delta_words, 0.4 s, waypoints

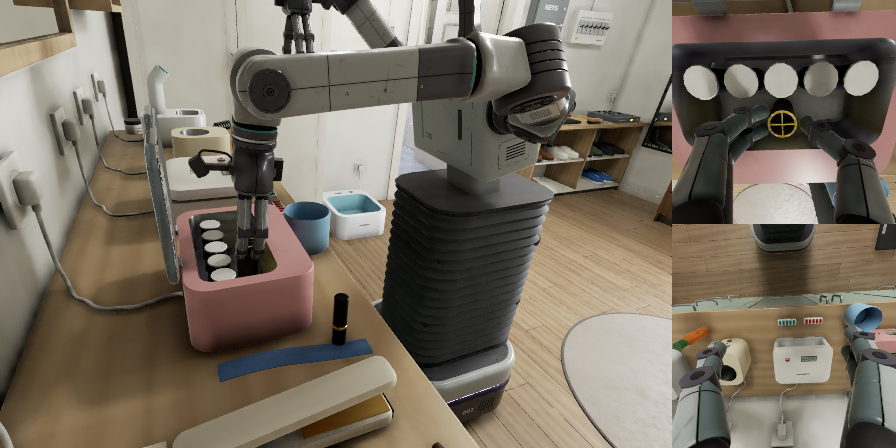R -87 70 949, 0 100 0, 38 0 -93, 126, tips 0 -75 146, 12 74 147, -12 74 147. L -118 299 520, -10 99 -3, -31 0 95, 33, tips 0 26 145, 12 -24 147, -12 -24 147. Camera 392, 3 45 89, 100 -6 0

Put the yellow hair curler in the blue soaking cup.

R right 0 tipaway 0 L up 1 tipaway 0 close 23t500493500i500508500m500508500
